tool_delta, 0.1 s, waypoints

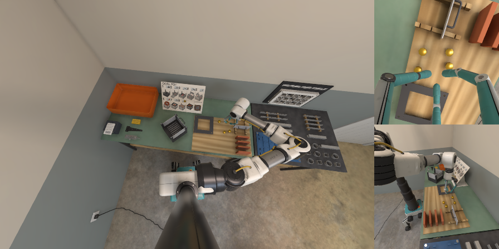R 365 1014 452, 1 100 2, -33 2 -94, 25, tips 0 -19 199, 17 10 199, -17 10 199. Base. Camera 1975, 0 92 39, 100 1 0

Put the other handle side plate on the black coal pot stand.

R551480508501500491501t500500500i499500500m500500500 B500500500
